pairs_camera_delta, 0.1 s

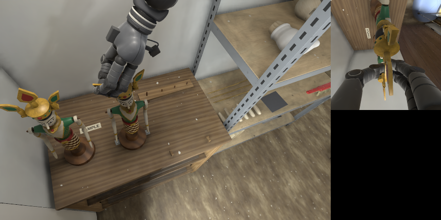R -160 -63 498, -57 66 48, 37 73 -57, 3, tips 0 -14 177, 15 12 178, -15 12 178. Base. Camera 801, 9 -49 -87

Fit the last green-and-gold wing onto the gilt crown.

position x=+0 y=+0 z=+0 grip=+4 thumb thumb_x=+0 thumb_y=-3 thumb_z=+0 index index_x=+0 index_y=+3 index_z=+0 middle middle_x=+0 middle_y=+3 middle_z=+0 | base forward=+0 left=+0 turn_left=+0.0
